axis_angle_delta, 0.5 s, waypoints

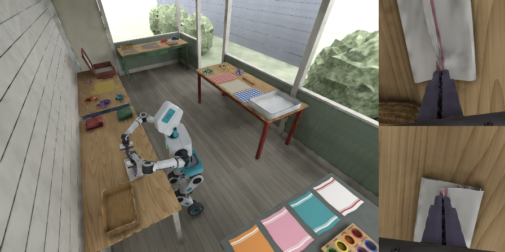R 541 -218 64, 14 5 -99, -97 -17 -15, 2. L 486 25 60, 15 1 -99, -97 -17 -15, 3. Base. Camera 264 1223 1506, -21 -74 -64, -95 31 -5

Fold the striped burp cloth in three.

right position: -5.3 -1.0 4.0; rotation: -0.20 0.98 -0.01 4.8; gripper: 0.0
left position: -4.6 -0.8 3.1; rotation: -0.16 0.99 -0.01 4.7; gripper: 0.6
base: 0.0 0.0 0.0
